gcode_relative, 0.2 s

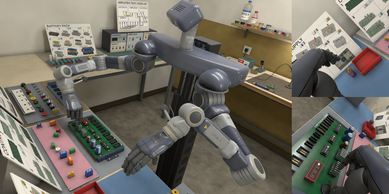R 438 -252 71, 0 0 -100, 2 100 0, 23, tips 15 21 124, 15 73 125, 6 43 74, -10 41 65, -22 40 58. L 440 235 191, 19 -4 -98, -96 20 -20, 96, tips 15 12 123, 21 -106 124, 4 -106 125, -13 -107 122, -28 -104 102. Base. Camera 832 599 741, -62 -62 -48, -75 64 14

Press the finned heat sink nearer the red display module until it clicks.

T1 G91 G1 X0.2 Y-1.5 Z-9.4 A0.0 B0.0 C0.0 S23.0
T1 M100 (ring) 0.0 -1.0 0.4
T2 G91 G1 X-0.4 Y0.0 Z0.2
